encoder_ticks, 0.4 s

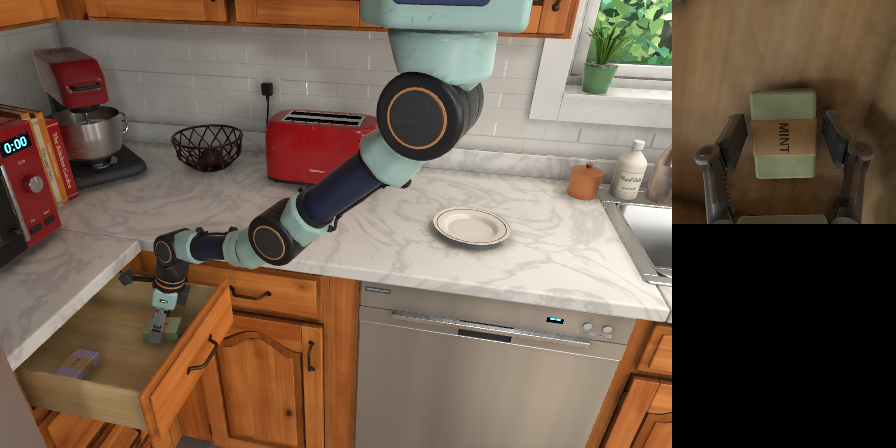R joints 16 38 36 11 -58 144, 579 -122 21, 31 9 -95, 28 -96 0, 70. Torso joints 400. Camera -15 637 800, 19 -85 -50, -98 -22 1
2226,2477,2458,2176,1384,3684,70,400

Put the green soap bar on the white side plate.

2226,2475,2460,2175,1385,3684,70,400
